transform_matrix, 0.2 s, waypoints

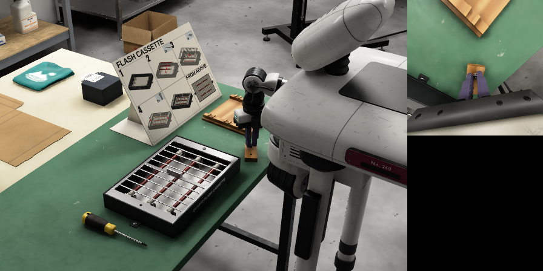R 515 -264 35, 0 0 -100, -59 -81 0, 9. Base. Camera -221 1034 1020, 49 -68 -54, -81 -58 0
matrix: 0.806 -0.592 -0.001 0.515 -0.592 -0.806 -0.001 -0.264 -0.001 0.001 -1.000 0.035; gripper: 0.009
base: 0.000 0.000 0.000

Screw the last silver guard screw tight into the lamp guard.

matrix: 0.806 -0.593 -0.001 0.515 -0.593 -0.806 0.000 -0.263 -0.001 0.000 -1.000 0.056; gripper: 0.000
